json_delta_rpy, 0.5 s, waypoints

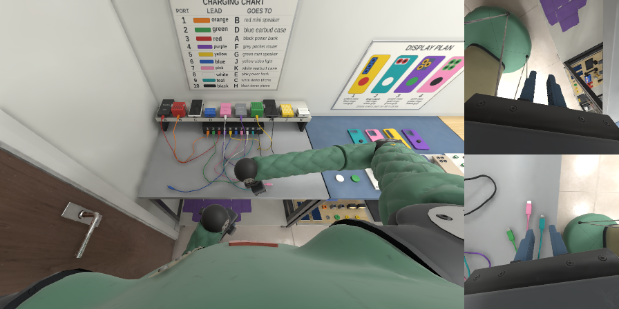R 413 -195 858, 4 -40 -91, -99 -10 0, 29. L 277 -31 812, 4 -23 -97, 63 -75 20, 21. Base. Head -9 54. Camera 128 -15 1551, 57 -9 -81, -16 -99 0

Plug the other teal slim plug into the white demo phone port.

{"right": {"position": {"x": 3.2, "y": -11.4, "z": -42.8}, "rotation": {"roll": -0.1, "pitch": 0.3, "yaw": -7.1}, "grip": 0.22}, "left": {"position": {"x": 0.1, "y": 0.2, "z": -0.1}}}
